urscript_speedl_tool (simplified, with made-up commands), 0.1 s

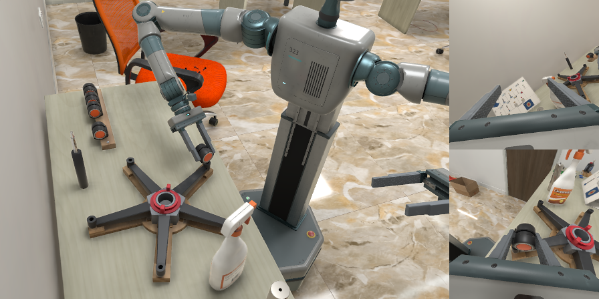R 19 975 1001, 51 61 -60, -76 0 -65, 56. L 432 626 554, -99 7 -15, -11 41 90, 128. Base. Camera 1092, 6 68 73, 100 -9 0

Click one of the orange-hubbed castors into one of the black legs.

right: speedl(in_tool([-0.057, 0.000, 0.045, 0.00, 0.00, 0.00]), a=5)
right: rq_move(163)
left: speedl(in_tool([0.000, 0.000, 0.000, 0.00, 0.00, 0.00]), a=5)
left: rq_move(0)
set_base([0.000, 0.000, 0.00])
